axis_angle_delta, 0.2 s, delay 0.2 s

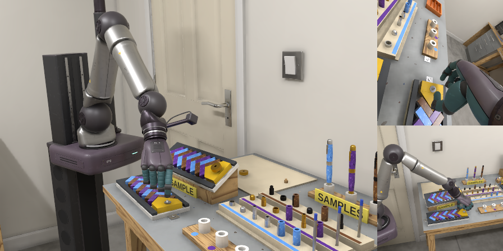R 583 -190 913, 0 0 -100, 75 -66 0, 17, tips 18 25 110, 17 70 113, 6 43 78, -10 40 66, -22 39 59. Base. Camera 1246 -856 1295, -64 74 -22, 76 65 -4

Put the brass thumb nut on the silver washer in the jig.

position: 0.0 0.0 0.0; gripper: 9.6; thumb: -0.2 -3.7 1.4; index: 0.6 3.4 1.3; middle: 0.0 6.0 4.8; ring: 0.0 0.0 0.0; little: 0.0 0.0 0.0
base: 0.0 0.0 0.0
